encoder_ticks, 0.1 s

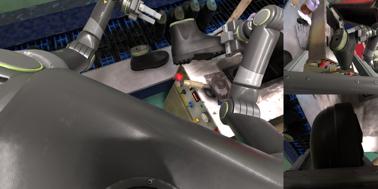R joints 41 2 86 27 -109 76, 616 -96 322, 17 38 -91, -79 -50 -35, 93. L joints 35 26 68 -87 86 -21, 630 196 354, 18 -92 -34, -54 -38 75, 110. Torso joints 838. Camera 110 25 803, 33 15 -93, 41 -91 0
2510,2072,3024,2354,812,2918,93,2442,2349,2822,1059,3024,1809,110,838

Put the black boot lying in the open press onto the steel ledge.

2491,2070,3042,2397,854,3001,84,2456,2336,2807,1084,3040,1849,110,838
